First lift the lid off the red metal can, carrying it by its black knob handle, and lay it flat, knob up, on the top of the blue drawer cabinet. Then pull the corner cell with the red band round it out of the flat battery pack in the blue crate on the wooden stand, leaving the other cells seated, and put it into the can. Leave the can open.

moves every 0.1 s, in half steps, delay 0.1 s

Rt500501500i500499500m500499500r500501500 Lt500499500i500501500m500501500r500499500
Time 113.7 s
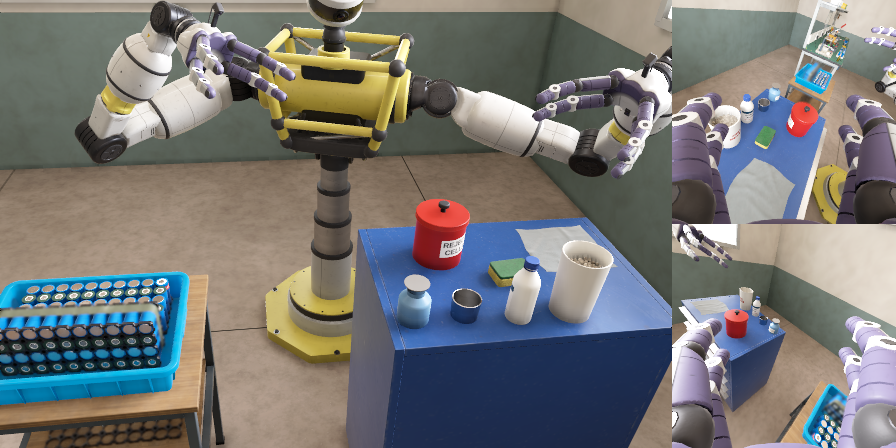C533 R453611584568524431437471428202t529383735i529616735m471616735r471384735e326685657 L646624553419537454445478580202t529617735i529383734m471383734r471617734e711688661

R506504499t500512500i500488500m500488500r500512500 L494502501t500488500i500512500m500512500r500488500
R515510496501498498500 L489504502i500512500m500512500r500488500
R529520491503496500500t500510500i500489500m500489500r500511500 L479508502497500500500t500490500i500511500m500511500r500489500
R543532489504496498500t500506499i500490499m500490499r500510499 L468512504496498499500t500494500i500511500m500511500r500489500
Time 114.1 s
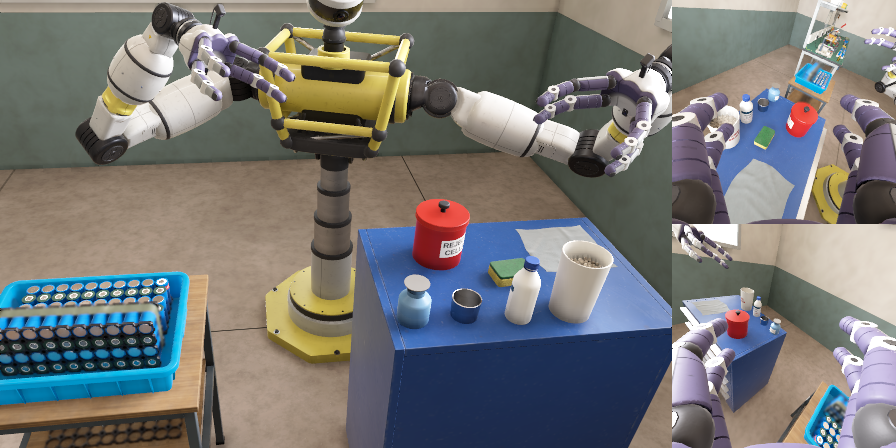C533 R455613584569524432438472427185t529395735i529605735m471605735r471395735e327686657 L644625553419537454445478580185t529606735i529395735m471395735r471605735e711689661

R554540487504494498500t500505500i500489500m500489500r500511500 L458516504494498501500t500495500i500511500m500511500r500489500
R561544485505492496500t500506500i500496500m500496500r500504500 L452514505494500501500t500494500i500511500m500511500r500489500
R565544482505492496500t500507500i500496500m500496500r500504500 L449516505493500500500t500493500i500511500m500511500r500489500
R565546482505492496500t500501501i500492501m500492501r500508501 L449516505493500500500t500492500i500511500m500511500r500489500
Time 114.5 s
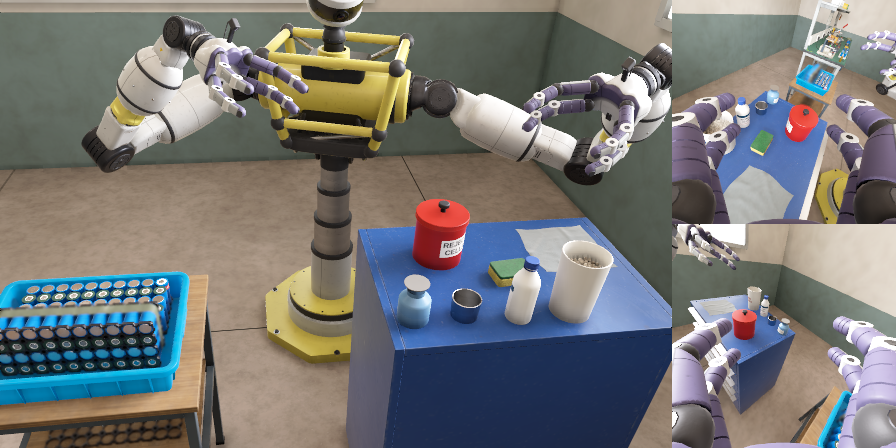C533 R467621581573526436441476423168t529402735i529596735m471596735r471404735e332690652 L635628553420535452443482580165t529598735i529407735m471407735r471593735e709695660

R563546484505492496500t500515503i500468502m500468502r500532502 L451518506494500501500t500492500i500511500m500511500r500489500
R563546484505492496500t500503500i500500499m500500499r500500499 L452518505494500501500t500492500i500511500m500511500r500489500
R565546482507492497500t500515500i500485500m500485500r500515500 L449518505493500503500t500492500i500512500m500512500r500489500
R562546483505494496500t500495498i500517498m500517498r500483498 L451514506493500503500t500491500i500512500m500512500r500488500
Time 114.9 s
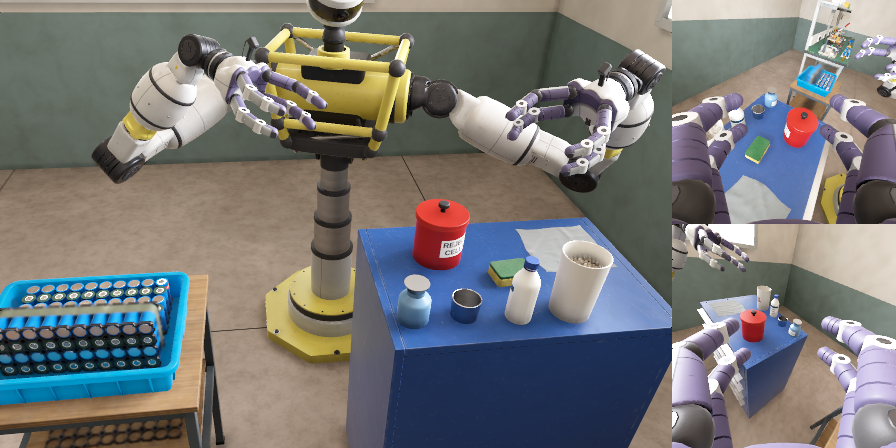C533 R481631578577527441445480419143t529412736i529580736m471580736r471420736e341697647 L624632554421534449442486580141t529588735i529421735m471421735r471579735e707702659

R563546484505492496500i500511499m500511499 L451516506493500500500t500491500i500512500m500512500r500488500
R563546484505492496500t500492499 L452516505493500500500t500490500i500512500m500512500r500488500
R563546484505492496500 L451516506494500501500t500490500i500512500m500512500r500488500
R562544483505494496500 L452518505494500501500t500490500i500512500m500512500r500488500
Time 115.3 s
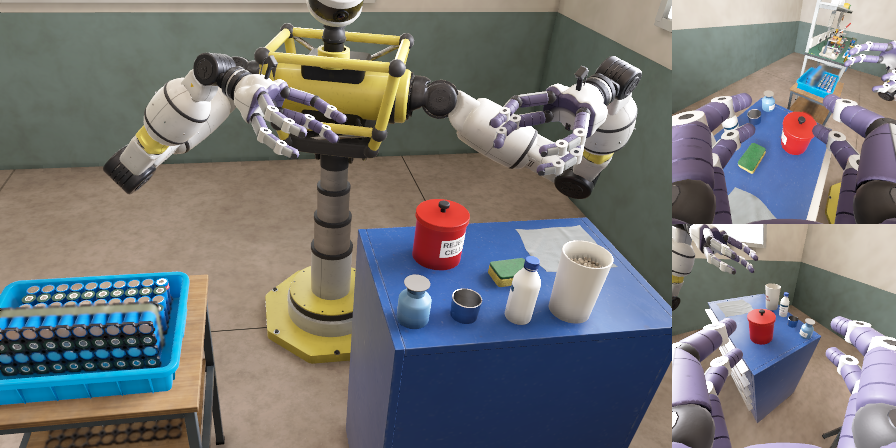C533 R493639575580528446449484416157t529408735i529591735m471591735r471409735e349703642 L615634555422532447441490580118t529577735i529434735m471434735r471566735e704707658

R563546484505494496500 L449518505494500501500t500490500i500512500m500512500r500488500
R565548482505492496500 L449516505493500503500t500489500i500512500m500512500r500488500
R563546481505492496500 L452516505493500503500t500488500i500512500m500512500r500488500
R562546483505494496500 L451516506494500501500t500488500i500512500m500512500r500488500
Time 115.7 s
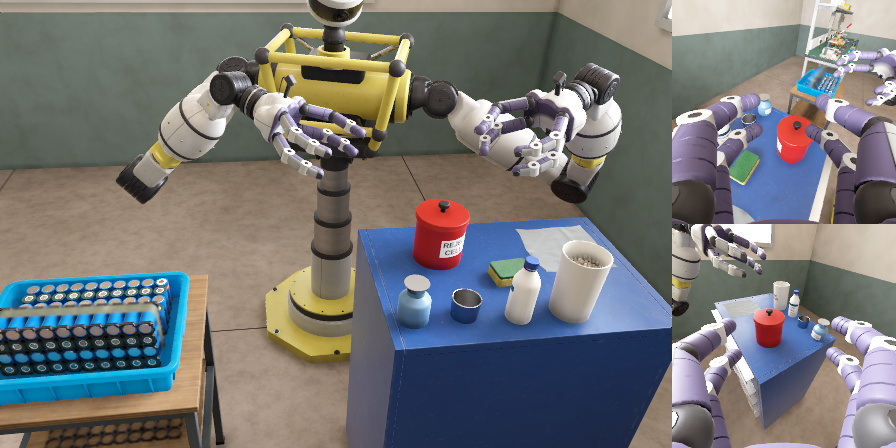C533 R507649572583528452453489412159t529408735i529592735m471592735r471407735e359710639 L604638556422530445440493580091t529564735i529448735m471448735r471552735e702712658

R565546482505494496500 L449518505493500500500t500488500i500513500m500513500r500487500
R562546483505494496500 L451518506493500500500t500487500i500513500m500513500r500487500
R562546483505494496500 L454516506493500503500t500487500i500506500m500506500r500494500
R565546482507494497500 L452516505493500503500t500487500i500506500m500506500r500494500e493516503
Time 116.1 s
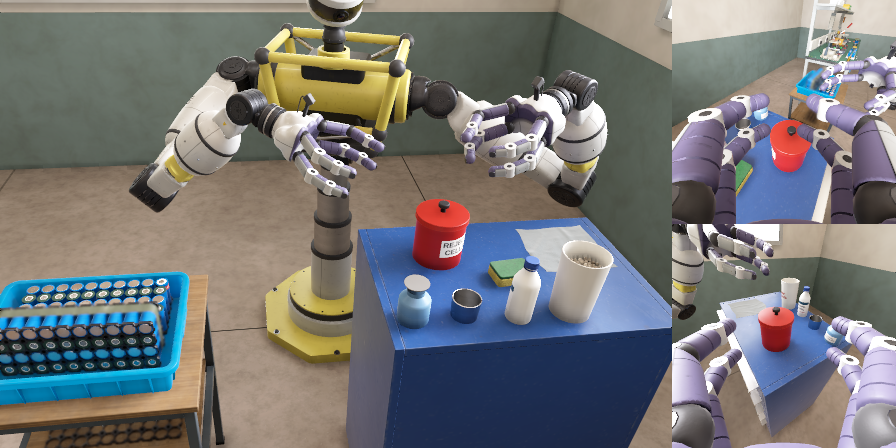C533 R522660568587528459458494409159t529408735i529593735m471593735r471407735e368716637 L593642557423527442440497580056t529546735i529465735m471465735r471535735e701715658

R562546483505494496500 L457520501494500501500t500487500
R561546485505494496500 L463522500494500501500t500495499i500510498m500510498r500490498
R555550483504496498500 L471526499t500484494i500526491m500526491r500473491
R547550482501498498500 L480530493t500493498i500509497m500509497r500491497
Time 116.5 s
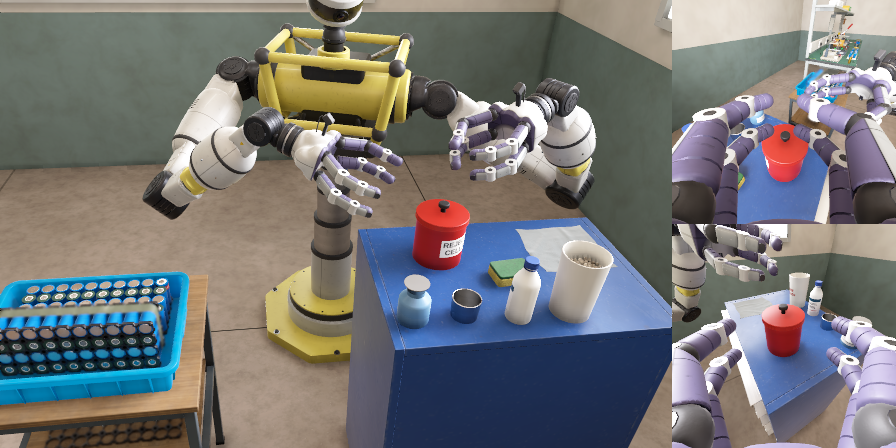C533 R536670565589528464463499407159t529408735i529593735m471593735r471407735e378721635 L584646557423525441439500579036t529533734i529472734m471472734r471528734e700717658

R542552486501498498500 L486532492t500500501i500492502m500492502r500508502
R538556485 L487534491
R533552485 L487534491t500504502
R529548487e517520507 L489530492
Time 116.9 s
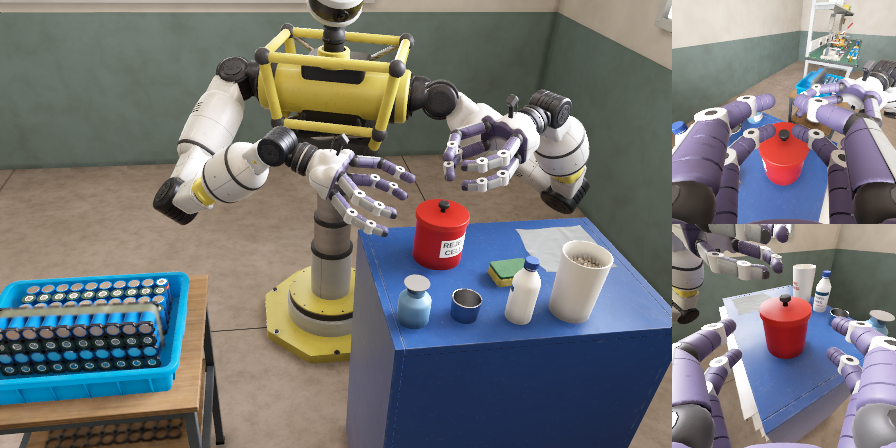C533 R544680562590528466465500406159t529408735i529593735m471593735r471407735e385727635 L581652556423524441439500579031t529530734i529473733m471473733r471527733e697723659

R523540489 L490524493
R516528492 L494518495
R508514496 L497510498
hold
